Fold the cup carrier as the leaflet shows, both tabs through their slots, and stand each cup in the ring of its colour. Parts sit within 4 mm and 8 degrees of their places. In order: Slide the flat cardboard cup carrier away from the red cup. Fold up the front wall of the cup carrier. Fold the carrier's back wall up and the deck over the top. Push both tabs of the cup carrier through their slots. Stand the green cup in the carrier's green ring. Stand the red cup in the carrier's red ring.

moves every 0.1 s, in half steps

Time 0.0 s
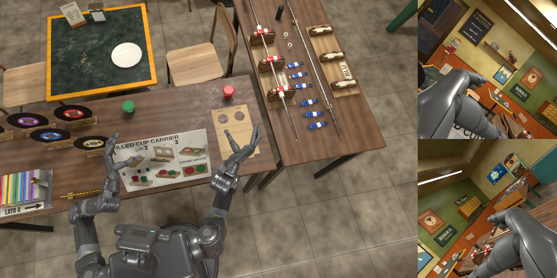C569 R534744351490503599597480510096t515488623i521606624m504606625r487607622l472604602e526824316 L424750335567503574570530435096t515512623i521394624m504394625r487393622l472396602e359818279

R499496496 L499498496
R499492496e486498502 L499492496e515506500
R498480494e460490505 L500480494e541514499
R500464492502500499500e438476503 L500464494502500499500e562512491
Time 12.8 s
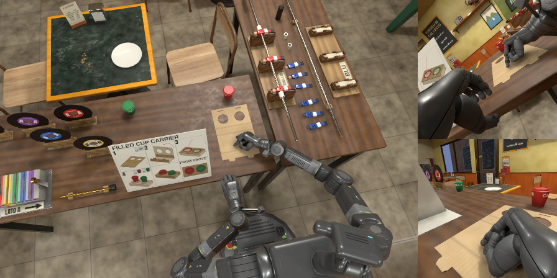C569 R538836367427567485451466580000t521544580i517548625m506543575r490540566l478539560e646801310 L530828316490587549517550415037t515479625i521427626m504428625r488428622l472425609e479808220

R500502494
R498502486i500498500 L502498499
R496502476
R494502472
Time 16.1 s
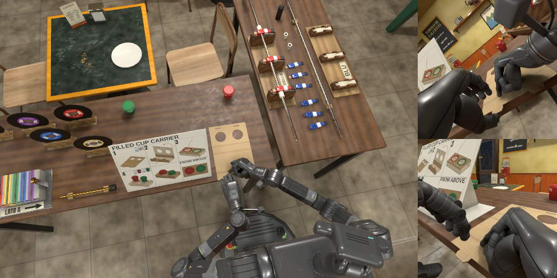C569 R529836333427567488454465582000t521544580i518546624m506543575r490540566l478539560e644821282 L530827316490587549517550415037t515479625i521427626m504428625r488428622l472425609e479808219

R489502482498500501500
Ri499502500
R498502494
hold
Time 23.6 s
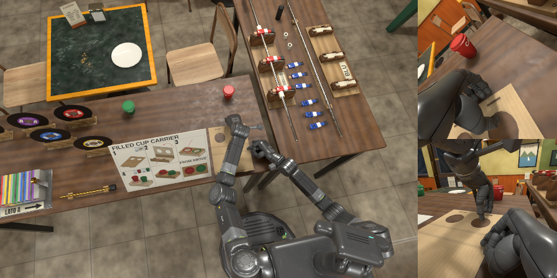C569 R555836363426566515487464592000t521544580i517547624m506543575r490540566l478539560e648822277 L538835393500600500513500401042t515482625i521425626m504425625r488424622l472422609e517792294

Ri499502501 L499504498
Ri499503501
Lt500493500i500506500m500505500r500506500l500505500
Ri499502501 Lt500487500i500512500m500511500r500511500l500511500
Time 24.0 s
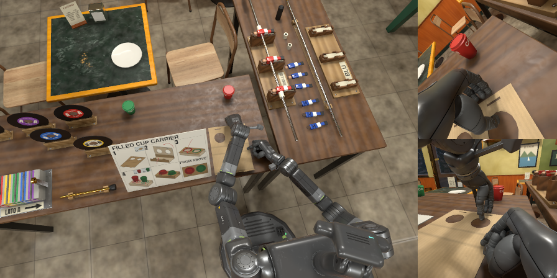C569 R555836363426566515487464592000t521544580i517548625m506543575r490540566l478539560e648822277 L538835393500600500513500401038t515480625i521427626m504427625r488427622l472425609e517792294

Lt500487500i500513500m500512500r500512500l500512500
Lt500486500i500513500m500512500r500512500l500512500
Lt500498499i500502499m500501499r500505500l500505500
Lt501494497i500503498m500501498
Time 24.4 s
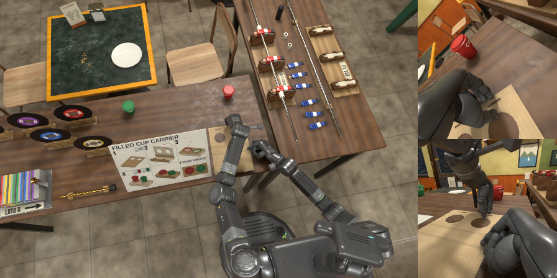C569 R555836363426566515487464592000t521544580i517547624m506543575r490540566l478539560e648822277 L538835393500600501513501401020t515470625i521436626m504434626r488439622l472437609e517791294

Lt501487495i500505497m500503498
Lt502485495i500507497m500504498
hold
Ri499503501 L499502498500500500500
L499496496504500501500
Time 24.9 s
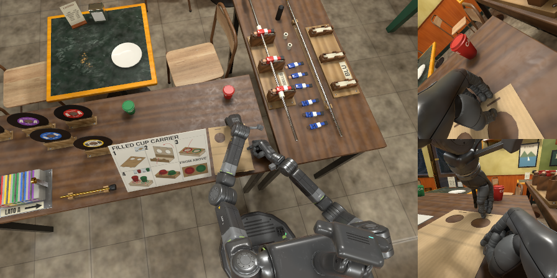C569 R555836363426566515487464592000t521544580i517548624m506543575r490540566l478539560e648822277 L538835393500600501513501401021t515469624i521435625m504432625r487439622l472437609e517792294

L500488494513500501500
L500480492521500502500
L499472490530500504500
L500470485537500504500e465538458
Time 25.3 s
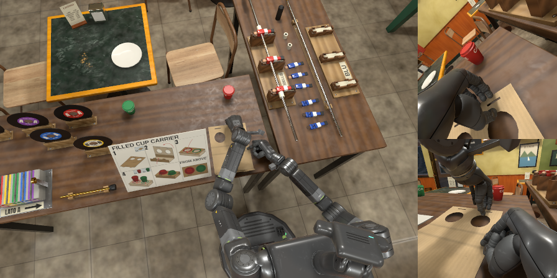C569 R555836363426566515487464592000t521544580i517548625m506543575r490540566l478539560e648822277 L538831392497599517513517402021t515469624i521435625m504432625r487439622l472437609e513797289

L502468483538500504500
L501470481538500504500
L503472481537500504500
L502474479537500504500
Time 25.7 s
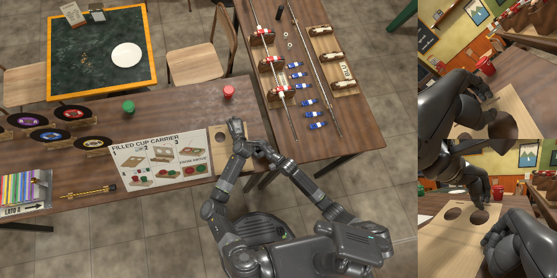C569 R555836363426566515487464592000t521544580i517548625m506543575r490540566l478539560e648822277 L538825389494591542512542410021t515469624i521434625m504432625r487439622l472437609e508805279

L504474476537500504500
L503480481t501489496i499507498m500504498r500498500l500498500
L503492489491500498500t500499499i499500500m500499500r500493500l500493500
L501500502468500496500t499514502i500490501m500492501r500487500l500488500
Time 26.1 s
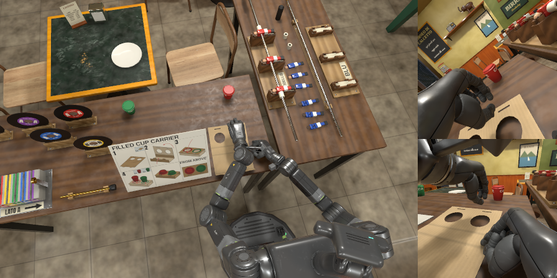C569 R555836362426566515486464592000t521544580i517549625m506543575r490540566l478539560e648822277 L539822386494587548512548413012t516463622i520438624m504433624r487435622l472433609e507809273

L497502518457502495500t499522503i500484501m500489501r500487500l500488500
L495508528455502496500i500489501l500491500
L496514532457500493500i500495500
L498526530457500493500m500499500
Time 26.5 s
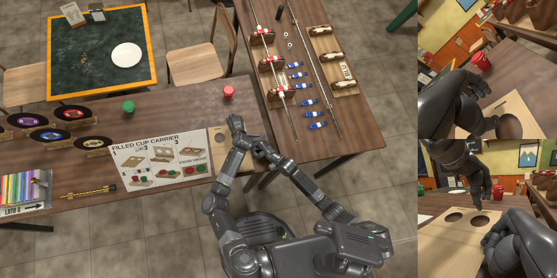C569 R555836363426566515487464592000t521544580i517548625m506543575r490540566l478539560e648822277 L538825390498598520513521403043t515482624i521424625m504424625r487424622l472422609e509800285

L497534526457500495500
L497538518457500495500
L498536509457500495500
L501524496463500496500
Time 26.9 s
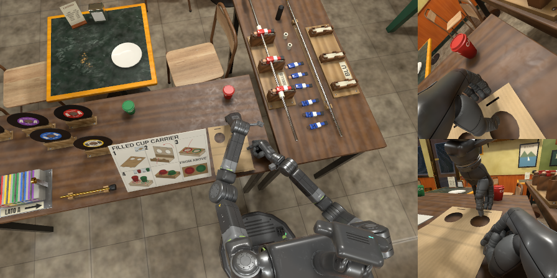C569 R555836363426566515487464592000t521544580i517548625m506543575r490540566l478539560e648823277 L538832392501600491513491401044t515483624i521424625m504424625r487424622l472422609e517788296

L502510485470500496500
L502488479481500497500
Ri499502501 L501462475
L504444470502500499500i500503500
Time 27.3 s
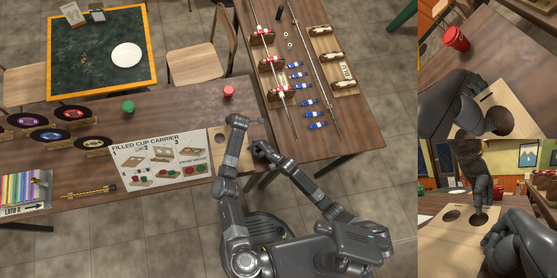C569 R555836363426566515487464592000t521544580i517547624m506543575r490540566l478539560e648823277 L539828388503598480512479403045t515483624i521422625m504423625r487423622l472422609e519784299

L502440464511498501500e456526475
L507446457519498503500
L508454448524500504500i500503500
L513462442528500505500
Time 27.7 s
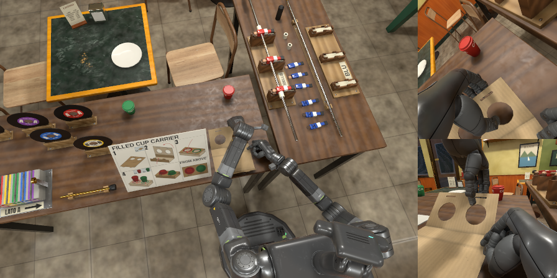C569 R555836363426566515487464592000t521544580i517547624m506543575r490540566l478539560e648822277 L540818380501600494513494401045t515483624i521422625m504424625r487423622l472421609e510791293

L518468437530500504500
L521474434530500502500i500503500l501500500
L521482434530502502500
L522490436528502505500i501502500
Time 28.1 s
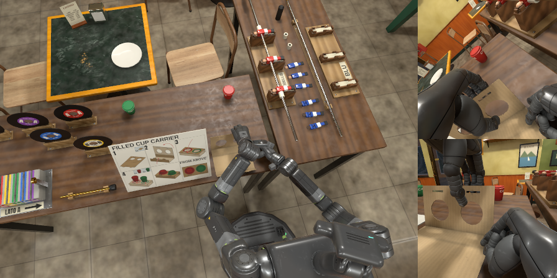C569 R555836363426566515486464592000t521544580i517548624m506543575r490540566l478539560e648822277 L544814368498599515513515402044t515483624i521424626m504424625r487423622l473421609e504801281

L522498436528500505500
L520504436528500503500
L515512436526500503500
L506508463511500501500
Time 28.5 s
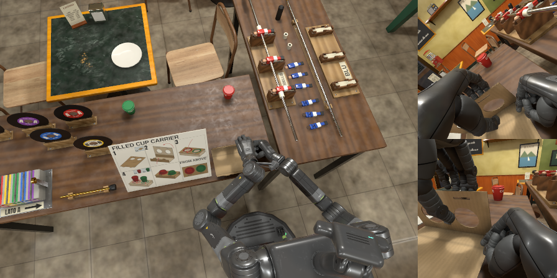C569 R555836363426566515486464592000t521544580i517548625m506543575r490540566l478539560e648822277 L547815356496594533513533406044t515483624i522424626m504424625r487423622l473421609e500809269

L498496509487500497500
L486486562468500496500t500499500i499501500m500501500r500504500l500504500
L477492598460500497500t500495500i499503500r500506500l500506500e524436595
L470506610459500495500t501489499i499506499m500503500
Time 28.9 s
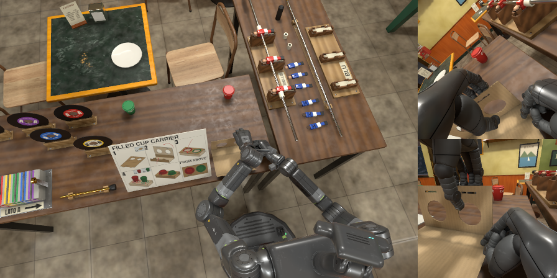C569 R555836363426566515487464592000t521544580i517548625m506543575r490540566l478539560e648822277 L544814367498599513513513402041t515481624i521426626m504424625r487427622l473426609e503803278

Ri500501500 L467522607459500495500t501483497i500510498m500504499r500501500l500501500
R500506500i500501500 L479526583464496498500t501484497i500509498m500506499
R502496501 L501516549474486503500t499505501i500498500m500501500
R502484499498496499500i499504501 L518504526482476509500i500494501
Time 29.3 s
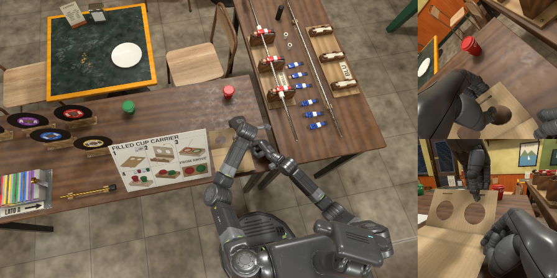C569 R555836363427567514486465593000t521544580i517548624m506543575r490540566l478539560e648822277 L542818381499599490519490402025t515470623i521432624m504429625r487428622l473426609e512791293

R504474491500486500500 L523498516485474514500
R504474470500474500500i500499500 L525498514483474515500
R510484445500466500500i500499500 L525500514483474515500e556440538
R509498435500464500500 L520500511489478511500e544446531
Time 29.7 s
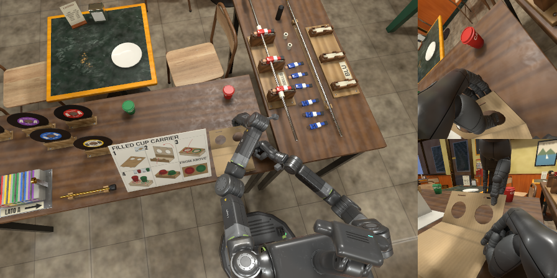C569 R556832356426567501470465589000t521544580i517550625m506543575r490540566l478539560e658818284 L546818384492597477538482409035t515478624i521428625m504427625r487427622l473426609e524781301

R506508440500464500500i500498499
R505510459500474500500e558448550
R503508481500486500500i500498499e532466533 L497496497500500500500
Ri500500501
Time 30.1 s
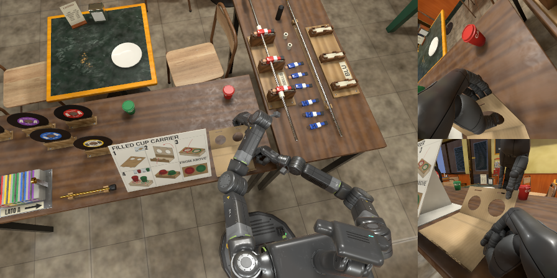C569 R557834349426567490457465583000t521544580i517548624m506543575r490540566l478539560e669810292 L547818384491597476541482411036t515478624i521428625m504427625r487427622l473426609e526778303

hold
L499498498
hold
Ri500499500
hold
R497498497
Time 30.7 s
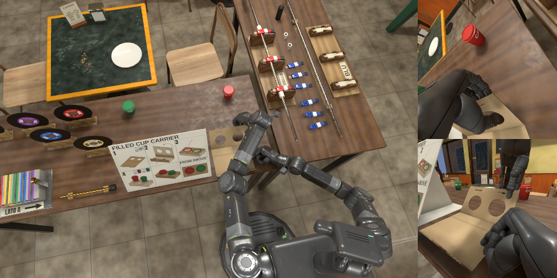C569 R557834349426567490457465583000t521544580i517548625m506543575r490540566l478539560e670809292 L547818384491597476541482411036t515478624i521428625m504427625r487427622l473426609e526777303

hold
hold
hold
R499504496500492500500 L497514488501496502500e491506496
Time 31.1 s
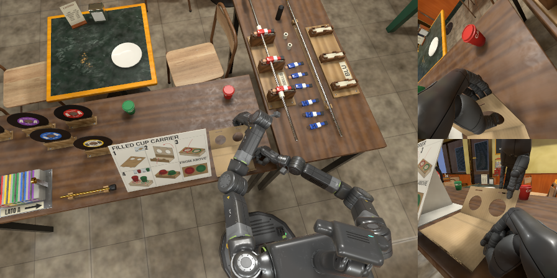C569 R557834348426567490457465583000t521544580i517548624m506543575r490540566l478539560e669810292 L547818384491597476541482411036t515478624i521428625m504427625r487427622l473426609e526777303

R504512501500488500500 L496530476501492502500e482514495
R508516506 L499536465501492502500
R505514503 L501528460502496501500
R501510498i500501500 L505510457506498498500
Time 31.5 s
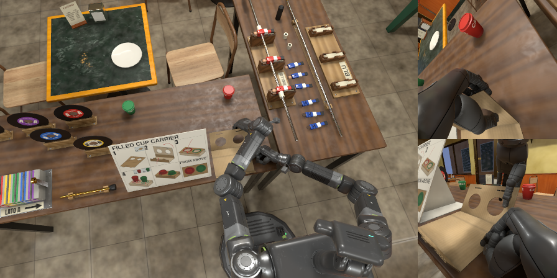C569 R558836349426566486453464581000t521544580i518547624m506543575r490540566l478539560e672803299 L547824378491597477545484412036t515478624i521428625m504427625r487427622l473426609e522782300

L503492460509496493500
L504476455511492487500
Ri499502501 L505468445516492481500l499499500
L505472436523494479500
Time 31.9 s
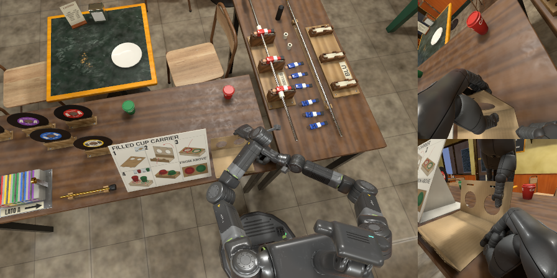C569 R558836349426566486453464581000t521544580i518546624m506543575r490540566l478539560e672803299 L549820368501599487547488413036t515478624i521428625m504427625r487427622l473425609e515790294

L505480434530498481500
L505490436533502485500
L505496436534506487500
Ri499502501 L506506438534508488500l499501499
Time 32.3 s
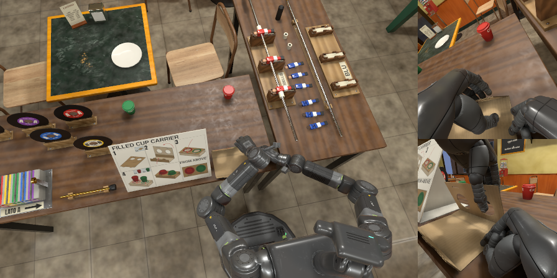C569 R558836349426566486453464581000t521544580i517547624m506543575r490540566l478539560e672803299 L550819357511599510545504411036t515478624i521428625m504427625r487427622l472424609e504801281

L506512438535510490500l500502499
Ri499503501 L507514436533514493500
Ri499502501 L508512431529514494500l500502500
L508504431519512495500m500501500l500502500
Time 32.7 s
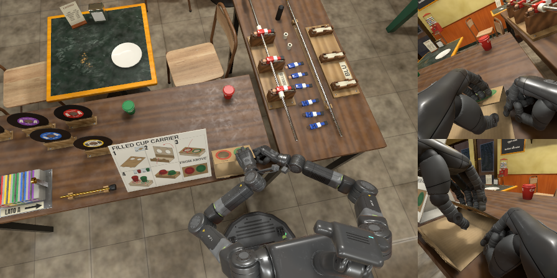C569 R558836349426566486453464581000t521544580i517548624m506543575r490540566l478539560e672803299 L552821345518594530538522410037t515478624i521428625m504426625r487426622l473425608e495809264

L509500435507510496500l500502500
Ri499501500 L508504448506508498500r500502499l500501501
L506510463509506502500m500503500l500499501
L503508481
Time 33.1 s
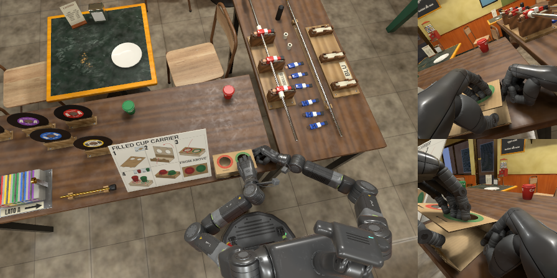C569 R558836349426566486453464581000t521544580i517548624m506543575r490540566l478539560e672803299 L554822335520592534533527409037t515478624i521428625m504426626r487427622l473426609e491812254

L502504493m500504499r500502499
hold
Lm501504499
hold
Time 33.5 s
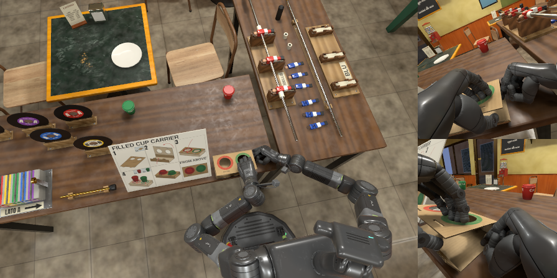C569 R558836349426566486453464581000t521544580i517548624m506543575r490540566l478539560e672803299 L554823335519592534533527410036t515478624i521428625m504427625r487428621l473425609e491812253

R499512498 L498498494
R499514498i499500500 L497498482500502500500
L496504478507502502500
Ri499501501 L499512482518500505500r500500501
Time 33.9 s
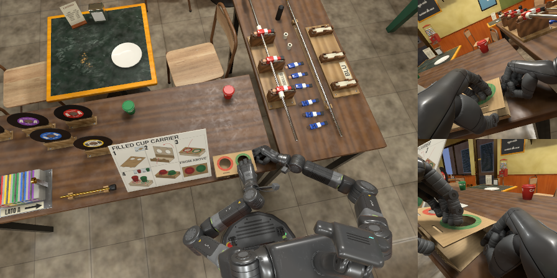C569 R558836349426566487453464581000t521544580i517547624m506543575r490540566l478539560e672803299 L553823332519591537532530410035t515478624i521428625m505429625r487428621l473425609e490812251

L500516492527496509500
Ri500499500 L501516498532494510500m499501500
Ri499502500 L499514504527496509500m499500500
L500512508520498505500e500504484
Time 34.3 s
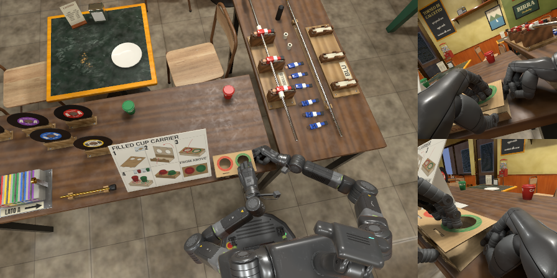C569 R558836349426566487453464581000t521544580i517548624m506543575r490540566l478539560e672803299 L553826332512583554532548419035t515479624i521428625m504429625r487427622l473425609e491815243

L498510509515500502500m500499500
Ri499505501 L498510509513498503500
Ri500501500 L500512506518496505500m500499500r500500499
Ri499506502 L501512504527494509500m500499500
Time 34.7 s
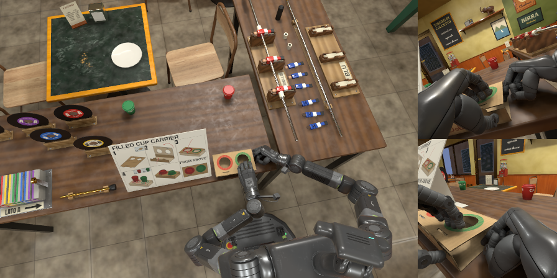C569 R558836349426566487453464581000t521544580i517549624m506543575r490540566l478539560e672803299 L553827334509576564532559425036t515479624i521428625m504428625r487427621l473425609e491816241

Ri499500500 L501514504532492512500t501500500
R499514498i500498500 L501512504534492511500
Ri500497499 L501510504527494507500r500501500
Ri501495498 Lt501497500r501500500l500501500
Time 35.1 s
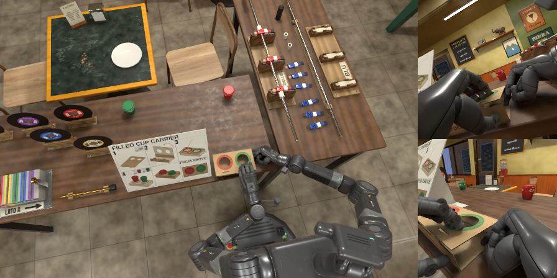C569 R558836349426566487453464581000t521544580i517549624m506543575r490540566l478539560e672803299 L554829334501563578530574440038t515481624i521428625m504427625r487426621l473425609e495818236

Ri501495498 L497502505495502497500t501492499i500502500m500502500l500505500
Ri501494498 L495498505479506493500
Ri501493498 L495496505477506492500m500503499r499501500e481488516
Ri500495498 Li500502500m500504499l500502500
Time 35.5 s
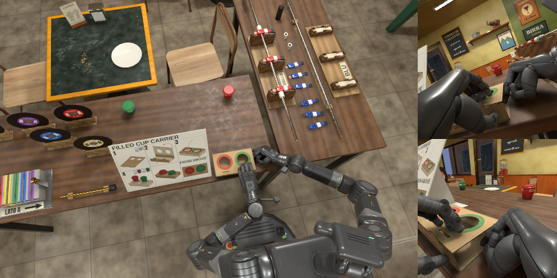C569 R558836349426566487453464581000t521544580i518547624m506543575r490540566l478539560e672803299 L553829334506570571531566431035t515478624i521430625m504428625r488426621l473430609e493817237

Ri501493497 Lt500494499m500504499
Lm500503500
Ri502491496 Li500501500l500501500
L499498502496500499500t500496500i500499500
Ri501490496 L497494503484504494500t500497500
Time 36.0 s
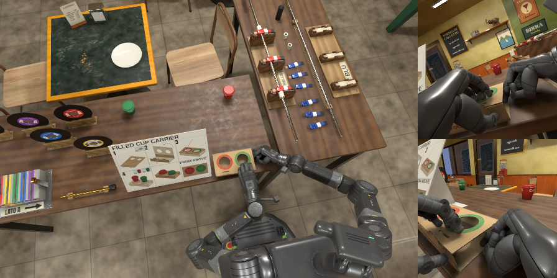C569 R558836349426566487453464581000t521544580i519545623m506543575r490540566l478539560e672803299 L553829334506571570531565431033t515478624i521431625m504428626r487426621l473431609e493817238

L495490504472510489500t500498500i500498500m500502499
Ri501492496 L495486504465512487500
L495484504463512487500l500501500
Ri501494497 L496480507461508488500m500501500e478474550
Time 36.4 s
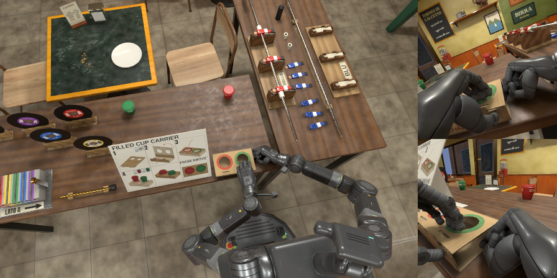C569 R557836349426566487453464581000t521544580i519541622m506543575r490540566l478539560e672803299 L553827334517583552530546417033t515477624i521429625m504429625r487426621l473431609e488813243

Ri499497498 L497478511462504490500
Ri499498499 L499476519465502493500
L498480523472498497500t500501500i500499500m500498500l500494500
L499482525481496499500t500501500l500493500
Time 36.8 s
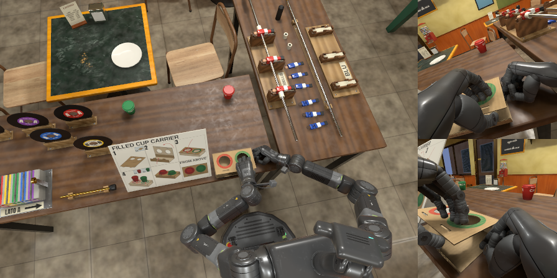C569 R557836349426566487453464581000t521544580i519540621m506543575r490540566l478539560e672803299 L552823336522592532531525408032t515477624i521429625m504430625r487427621l473431610e488809254

Ri500499500 L500486521489494499500t500502500m500497500
Ri499500500 L500490508496494501500
L500494500r501501500
Ri499502500
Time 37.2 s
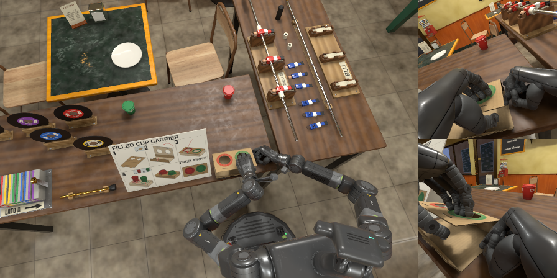C569 R557836349426566486453464581000t520543581i518541622m506543575r490540566l478539560e672803299 L552821338521594528534520408036t515478624i521428625m504427625r487426621l473425609e490809258

Ri499502500 Lm500501500
R499500502500500500500i498503500
Ri498504501 Lr500502500
Ri498504501
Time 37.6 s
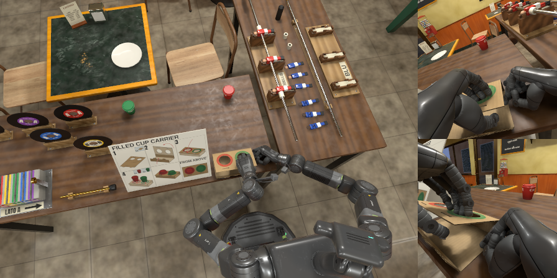C569 R557836349426566486453464581000t520543581i518543623m506543575r490540566l478539560e672803299 L552821338521594528534521408035t515478624i521428625m504428625r488427621l473425609e490809258

R499500498i498504501 Lr500501500
Ri498504501
Ri498505501
R499506498 Lr499499500
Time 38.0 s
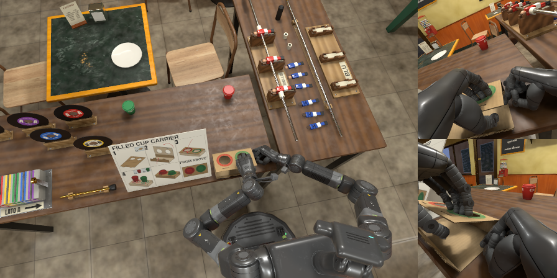C569 R557836349426566486453464581000t521543580i518544623m506543575r490540566l478539560e672803299 L552821338521594528534521408035t515478624i521428625m504428625r488428622l473425609e490809258

R500514500i497505501
R500516500i497506501 L501500496
L504500491502500499500
Ri497507502 L505500486m500501500
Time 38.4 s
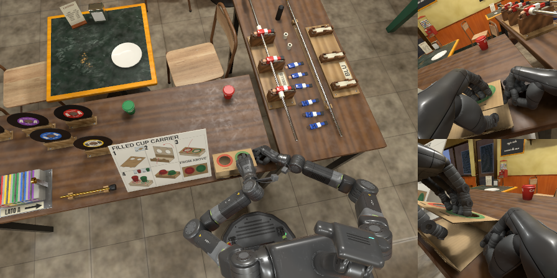C569 R557836349425565487454463581000t521543580i518545623m506543575r490540566l478539560e672802300 L553821337521593529534521408036t515478624i521428625m504427625r487426622l473425609e490809258

Ri497507502 L504502484501502502500r501501500
Ri497508502 L503508481505502503500m501501500
Ri497506501 L504514476511502501500m501502500r501502500
L504518478518502503500
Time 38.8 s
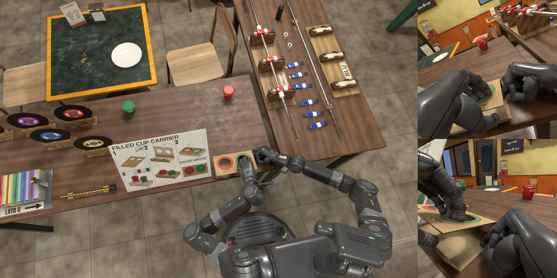C569 R557836349425565487454463581000t521543580i518545623m506543575r490540566l478539560e672802300 L553822334520593532533525409036t515478624i521428625m504426626r488426622l473425609e489810254

L503518482524498506500m500503500
Ri497507502 L504516491532496510500
L504514499535492513500r500503499e511518464
Ri497508502 L504512505535492513500m500503499e513516472
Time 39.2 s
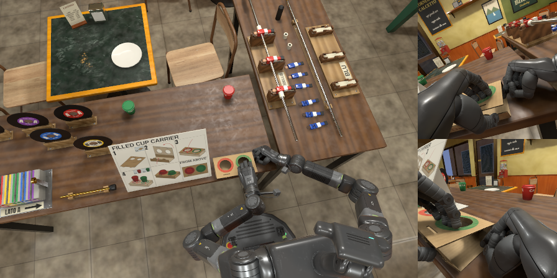C569 R557836349425565487454463581000t521544580i518545624m506543575r490540566l478539560e672802300 L554825332513586550532544416036t515478624i521428625m504427626r488427622l473425609e490814246

L502512508532492512500e514514475
Ri497508502 L500512508527496509500e511512478
Ri497509502 L500512506521498507500r499501500e506508484
L500512506515500502500e503504489
